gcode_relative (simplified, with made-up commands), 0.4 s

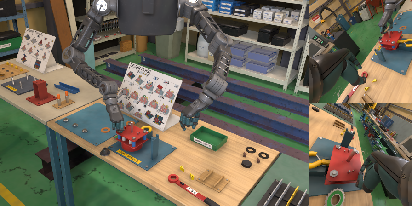R 496 -155 89, -1 2 -100, 95 32 0, 4, tips 18 35 106, 18 63 108, 7 44 63, -10 42 57. L 667 165 215, -1 0 -100, -32 95 1, 17, tips 15 -25 125, 15 -70 125, 6 -43 74, -10 -40 66. Base. Camera 1833 -68 947, -88 6 -46, 6 100 2

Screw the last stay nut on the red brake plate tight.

T1 G91 G1 X0.2 Y-0.9 Z0.5 A-0.1 B0.1 C-41.7 S0.0
T1 M100 (middle) 0.0 0.9 -0.9
T1 M100 (ring) 0.0 1.3 -1.1
